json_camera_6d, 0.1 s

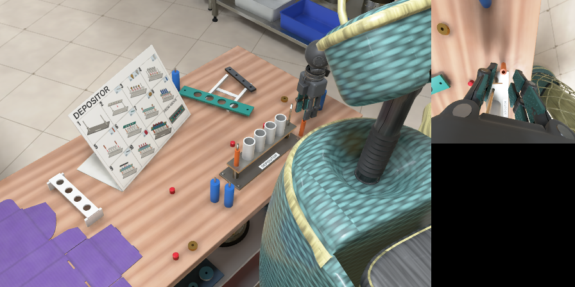R 314 -116 1484, -2 69 72, 46 65 -61, 35. Base. Camera 1106, 2 -69 -72
{"arm": {"position": [0.314, -0.116, 1.484], "rotation": [0.890, -0.319, 0.326, 0.455, 0.650, -0.608], "gripper": 0.035}, "base": [0.000, 0.000, 0.000]}

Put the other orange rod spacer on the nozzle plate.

{"arm": {"position": [0.314, -0.108, 1.493], "rotation": [0.890, -0.321, 0.323, 0.455, 0.654, -0.605], "gripper": 0.035}, "base": [0.000, 0.000, 0.000]}
